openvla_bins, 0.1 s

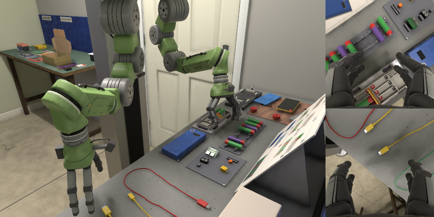R -197 208 627, 7 90 43, 10 43 -90, 126, tips 18 -74 147, 18 74 147, -18 74 147, -18 -74 147. L 256 43 970, 11 99 5, -98 12 -19, 74, tips 18 45 146, 18 -45 146, -18 -45 147, -18 45 147. Base. Camera 537, -3 -90 -44

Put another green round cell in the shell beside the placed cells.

128 128 128 128 128 128 255 128 128 128 128 128 128 128 128 128 128 128 128 128 132 121 129 141 135 151 128 128 128 128 128 128 128 128 128 128 128 128 128 128 128
